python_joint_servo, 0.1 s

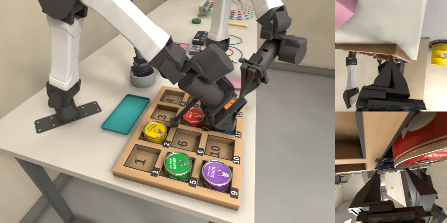R joints 45 21 110 2 70 -18, 372 73 39, 25 72 -65, -95 32 0, 65. L joints -3 -3 135 40 38 -81, 317 206 36, 12 -78 -61, 99 15 1, 0. Camera 664 -295 447, -65 40 -64, 53 85 -1
right.servo_j([0.781, 0.372, 1.924, 0.032, 1.224, -0.317])
right.gripper.move(0.065)
left.servo_j([-0.051, -0.045, 2.354, 0.696, 0.664, -1.405])
left.gripper.move(0.000)

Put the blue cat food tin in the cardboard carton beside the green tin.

right.servo_j([0.781, 0.369, 1.914, 0.054, 1.224, -0.317])
right.gripper.move(0.055)
